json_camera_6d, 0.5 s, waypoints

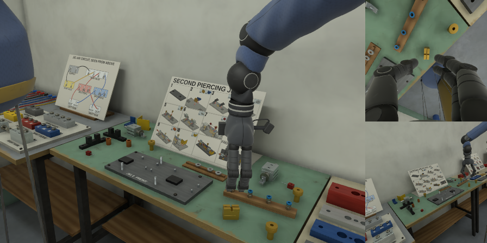R 133 148 783, -3 94 33, 0 33 -94, 37, tips 0 -31 177, 15 29 178, -15 29 178. Base. Camera 521, 2 -94 -34
{"arm": {"position": [0.133, 0.148, 0.783], "rotation": [1.000, 0.029, 0.009, -0.001, 0.330, -0.944], "gripper": 0.037, "thumb": [0.000, -0.031, 0.177], "index": [0.015, 0.029, 0.178], "middle": [-0.015, 0.029, 0.178]}, "base": [0.000, 0.000, 0.000]}

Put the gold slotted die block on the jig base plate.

{"arm": {"position": [0.133, 0.169, 0.790], "rotation": [1.000, 0.029, 0.009, -0.001, 0.332, -0.943], "gripper": 0.037, "thumb": [0.000, -0.031, 0.177], "index": [0.015, 0.029, 0.178], "middle": [-0.015, 0.029, 0.178]}, "base": [0.000, 0.000, 0.000]}
